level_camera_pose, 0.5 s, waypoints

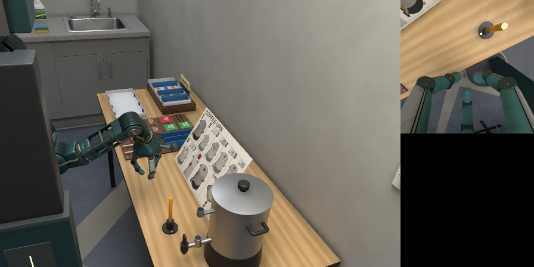R -140 774 971, 0 100 1, -59 1 -81, 26, tips 0 -22 153, 18 11 152, -18 11 153. Base. Camera 1734, 3 52 85, 100 -6 0
R465694493500600501441501419026t500500500i500500500m500500500 B500500500

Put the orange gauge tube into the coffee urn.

R465694493500600501441501419027t500499500i500501500 B539498436
